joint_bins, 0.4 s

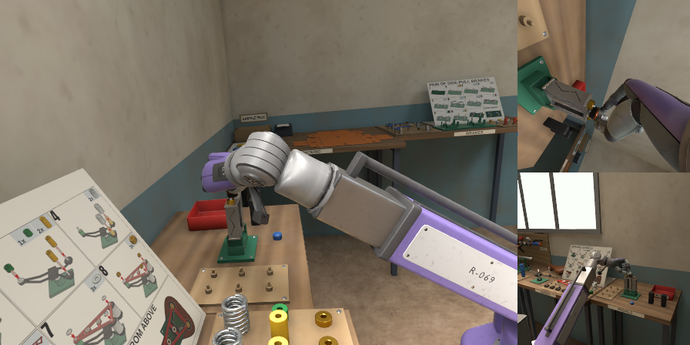R joints 12 122 95 -58 -80 -25, 552 -308 973, -38 -82 -42, 91 -42 -1, 0, tips 16 36 121, 16 61 122, 7 32 75, -9 29 68, -17 30 59. Torso joints 263. Base. Camera 632 365 1181, -20 -94 -26, -97 23 -9

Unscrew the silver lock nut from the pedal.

147 141 90 201 171 65 0 128 127 129 128 128 128 128 128 126 128 128 126 127 128 127 128 128 128 128
